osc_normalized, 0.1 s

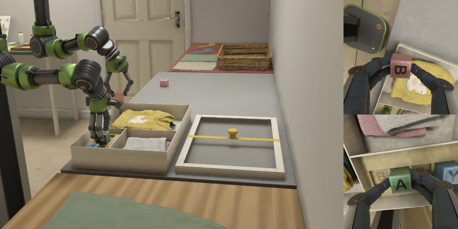R 472 -189 66, -1 0 -100, -1 -100 0, 33, tips 0 -25 145, 12 24 146, -12 25 146. L 423 119 127, 0 0 -100, 96 30 0, 33, tips 0 25 145, 12 -25 147, -12 -25 146. Base. Camera 1002 -1363 560, -22 92 -32, 97 23 -3

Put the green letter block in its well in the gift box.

[0.000, 0.000, -0.015, 0.000, 0.000, 0.000, 0.71, 0.000, 0.000, 0.000, 0.000, 0.000, 0.000, 0.000, 0.000, 0.000, 0.000, 0.000, 0.000, 0.000, 0.000, 0.000, 0.72, 0.000, 0.000, 0.000, 0.000, 0.000, 0.000, 0.000, 0.000, 0.000, 0.000, 0.000, 0.000]
